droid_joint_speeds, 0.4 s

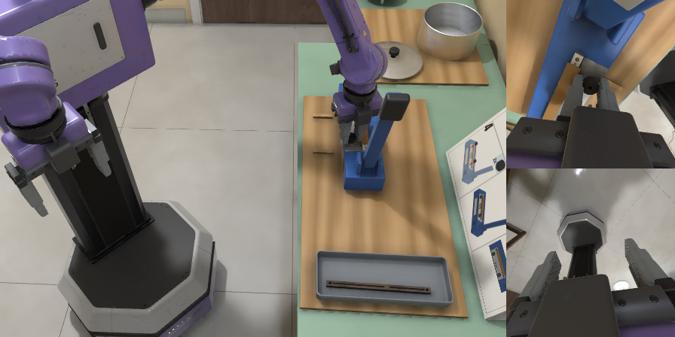R joints 170 25 32 117 -5 -82 65, 396 -154 371, 0 0 -100, 0 -100 0, 94. L joints 133 24 -14 99 -3 -35 -36, 464 435 88, 0 0 -100, -47 -88 0, 23. Torso joints 758. Base. Camera 916 -249 957, -48 41 -78, 67 74 -3

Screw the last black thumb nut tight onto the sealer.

[0.00, 0.00, 0.00, 0.00, 0.00, 0.00, 0.00, 0.00, 0.07, 0.43, 0.29, -0.01, -0.85, -0.23, -1.54, 1.00, 0.000, 0.000, 0.000, 0.000]
